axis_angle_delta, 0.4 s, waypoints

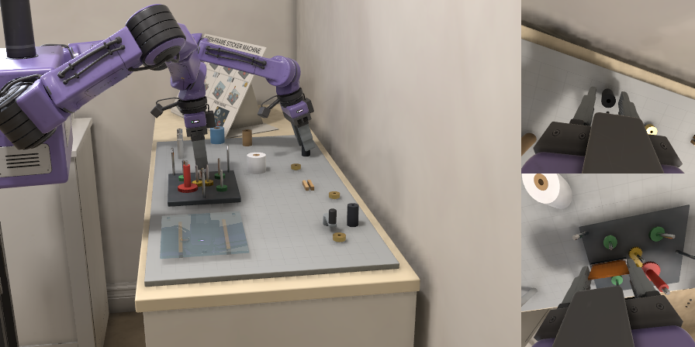R 432 19 72, 10 -2 -100, -10 -99 1, 67. L 738 166 48, 31 2 -95, 5 -100 0, 43. Base. Camera 230 -1585 574, 20 93 -32, 98 -22 -2

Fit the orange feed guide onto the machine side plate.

right position: 0.1 0.0 -0.5; rotation: 0.13 -0.91 -0.39 0.1; gripper: 5.8
left position: 0.0 0.0 0.0; rotation: -0.07 0.56 -0.83 0.5
base: 0.0 0.0 0.0
